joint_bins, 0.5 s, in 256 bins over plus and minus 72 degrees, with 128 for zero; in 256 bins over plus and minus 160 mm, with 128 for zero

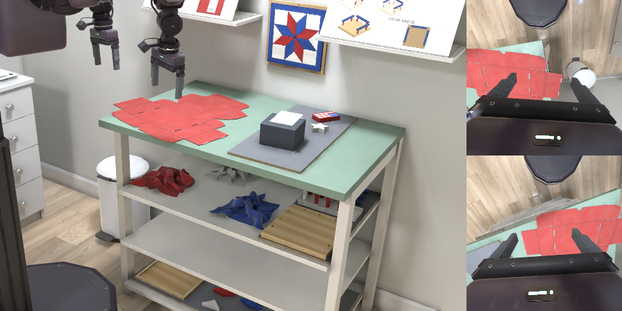R joints 108 48 -122 118 -64 5 -23, 412 -181 184, 0 9 -100, 0 100 9, 110. L joints 107 45 -120 118 -64 4 -19, 411 160 184, 0 -9 -100, -1 100 -9, 110. Torso joints 833. Base. Camera -592 -1503 730, 64 64 -42, 72 -69 4

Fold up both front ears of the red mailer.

128 128 128 128 128 128 128 255 128 128 128 128 128 128 128 255 91 128 128 128
